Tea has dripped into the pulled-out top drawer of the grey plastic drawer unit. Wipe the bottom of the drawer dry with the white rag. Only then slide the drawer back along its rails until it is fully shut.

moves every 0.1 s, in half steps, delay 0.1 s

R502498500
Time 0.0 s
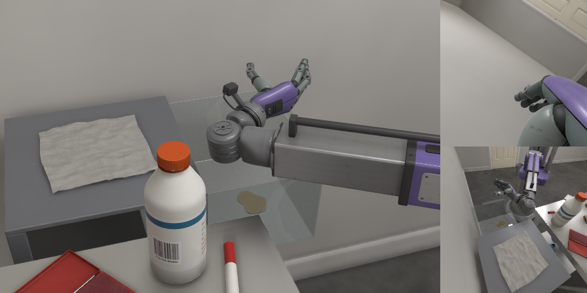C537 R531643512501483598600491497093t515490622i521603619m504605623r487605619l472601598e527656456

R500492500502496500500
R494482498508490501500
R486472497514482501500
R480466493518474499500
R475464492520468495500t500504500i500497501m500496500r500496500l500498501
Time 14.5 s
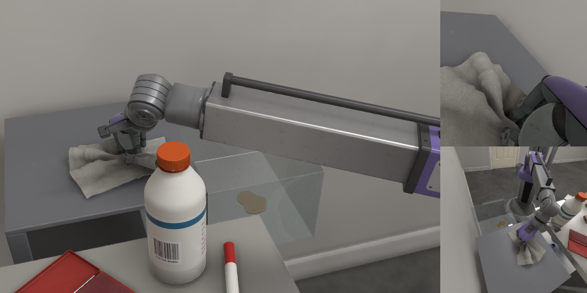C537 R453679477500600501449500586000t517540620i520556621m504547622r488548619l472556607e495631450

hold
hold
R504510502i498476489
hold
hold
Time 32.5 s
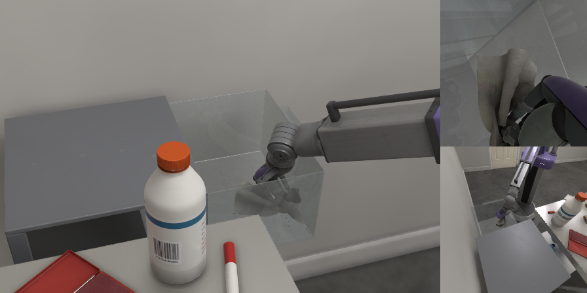C537 R538731498540590482445540573000t518542620i520557622m503547622r488547619l472549606e555663477

R515502457465502488500
R515502457465502488500
R515502457465500488500
R514502461467500488500
R514502465469500490500
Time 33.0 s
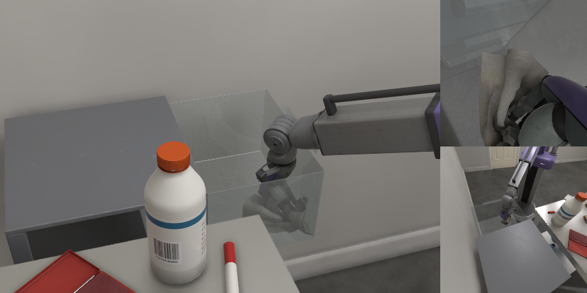C537 R541731487548577457450564558000t518542620i520557622m503547622r488547619l472549606e554663482

R510500475478500493500
R505500490
R502500500498500498500t503532480i499477491m502489494
Rt502525486i500482493m502491495
Rt501523488i499483494m502492496
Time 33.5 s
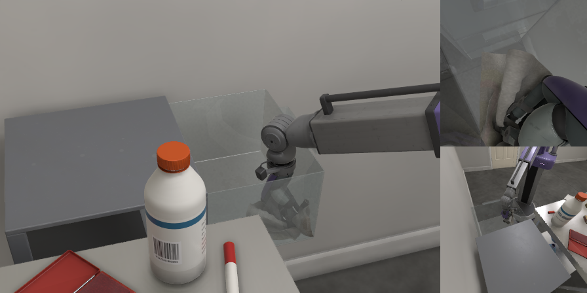C537 R542731484550572452451569554000t519542620i524557622m503546622r488547619l472549606e553664484

Rt499518492i497487495m501494497
Rt499519492i496486495m501496498
Rt500519492
Rm502496498
hold
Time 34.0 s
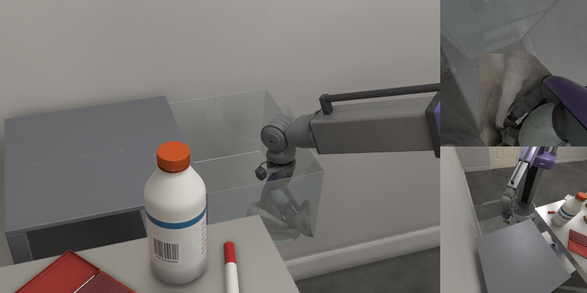C537 R542731484550572452451569554000t518542621i521557622m503546622r488547619l472549606e553664484

R499498510502492502500
R496498524508480505500
R494500536512474507500m500494497
R495500540515472509500t500522489i499484494m500493496
R493500543519472509500t501526486i499481493m500492495
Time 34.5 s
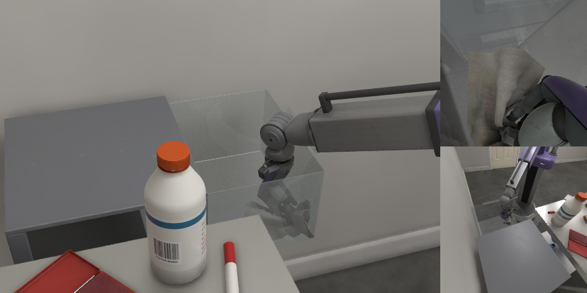C537 R541731492553579469438561549000t518542621i520557622m504546623r488547619l472549606e553664485

R493500543522474507500t502530483i499479492m501491495
R493500543524474504500t503534479i500476490m501490494
R493500543524476504500t502538475i499475489m499488493
R493502543524476504500t502540472i497474487m500488492
R491502545526478504500
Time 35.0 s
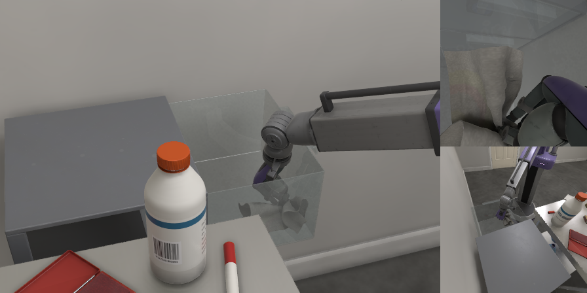C537 R539731503554584495426550545000t520542621i521557622m504544621r488547619l472549606e553663484

R491502545522480505500m501491494
R489504547518484503500t502538473
R489504549512488501500
R489504549506492500500
R489504549502494498500i497472487
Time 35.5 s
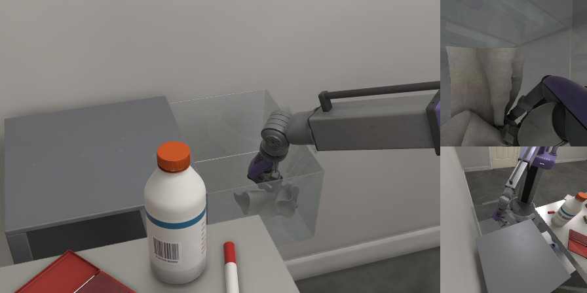C537 R536730516552584514420543541000t521543621i522558622m505543620r488547619l472549606e552665488

R487504551
R487502551
R487502549500500500500
R487502547
R489502543
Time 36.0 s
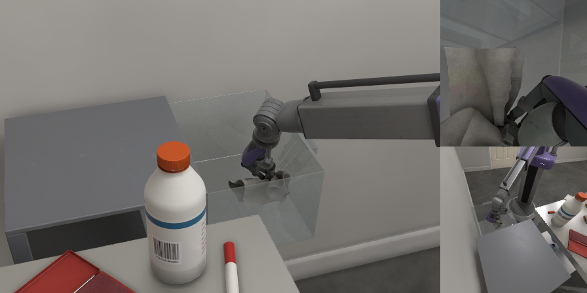C537 R532730529553584514419544540000t521543621i522558622m505543620r488547619l472549606e548665500

R492502529
hold
hold
R502502502
R500498500
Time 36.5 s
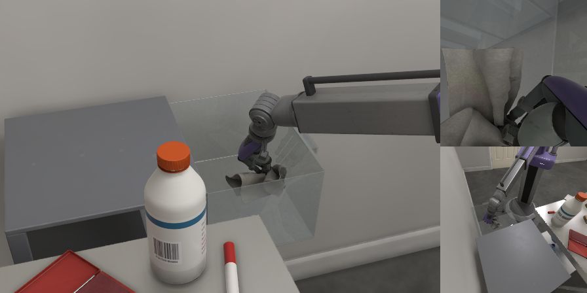C537 R531730532553584514419544540000t521543621i522558622m505543620r488547619l472549606e546665503

R498488494498500504500
R491474485497502512500i497472487
R482450473497502520500t500531481i498477490m500494497
R475428461496502528500t498524487i498481493m500497498
R475412459494502530500t497519491i499484494m500498499
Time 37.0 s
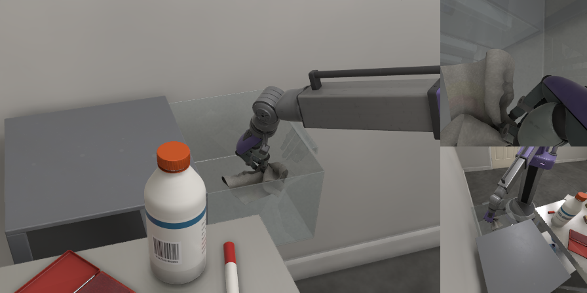C537 R526719525538592511414531540000t520543621i521558622m504543620r488547619l472549606e550656499

R477402461492502531500t498523488i499481493m500497498
R480396467494500528500t499527485i499479492m501496498
R482392475494496528500t500530481i498476490m501494497
R487392479494496526500t502533477i500473489m501494496
R489394481494496524500t503536473i502471487m502493495
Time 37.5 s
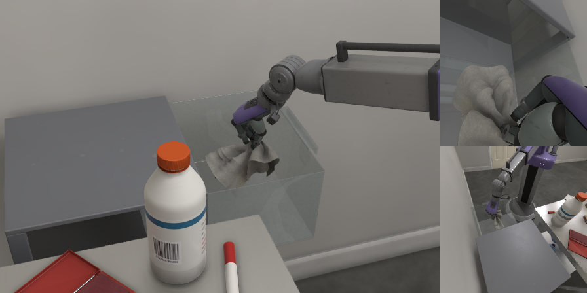C537 R520692518514599507408511537000t521544621i520559622m505542620r488547619l472549606e558635493

R487394481493496522500
R485392483493494522500
R479394481496494524500
R473400478497496522500
R458408473499496520500
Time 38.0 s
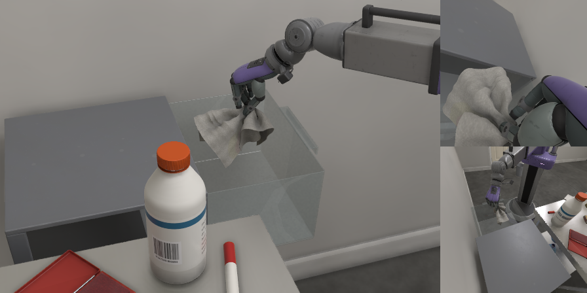C537 R514667513495600504406494533000t522545620i521560622m505539618r488547619l472549606e563615490

R444416472501496520500
R432426468505496520500
R424434465505498520500
R417450461505498520500
R411468458507498520500
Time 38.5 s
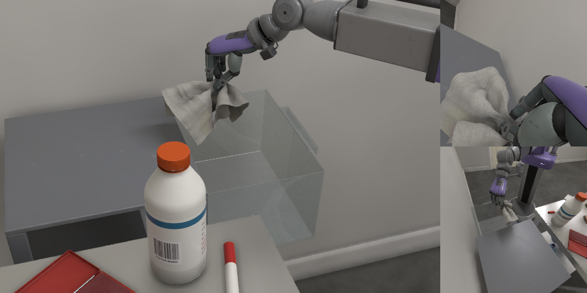C537 R492648503477597508408476530000t522545620i521560622m505539618r488547619l472549606e553605483

R409486456507496518500
R405498452505496518500
R407506454505498520500
R407508454505498520500
R407512454507498518500
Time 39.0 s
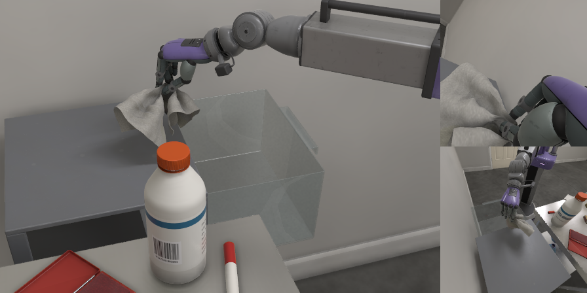C537 R465648492462592513412460525000t522546620i521560622m505539618r488547619l472549606e535610472

R407518456507496518500
R413536463505496516500
R426556475503498512500
R445566486
R462566494500500504500
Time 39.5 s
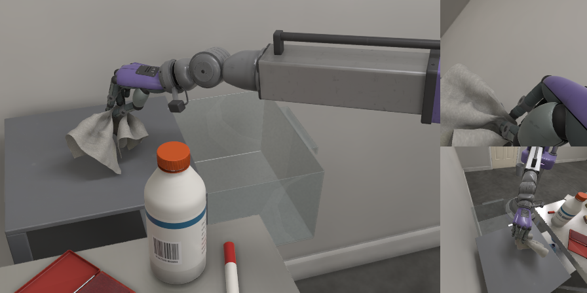C537 R446659485454587515416451522000t522546620i521560622m505539618r488547619l472549606e517625466

R474558502t501534475m500496498
R482554503t499528482i499474490m500499500
R484546503t497521488i499479492m500501501
R488540503t496515492i500482494m500502501
R492524503
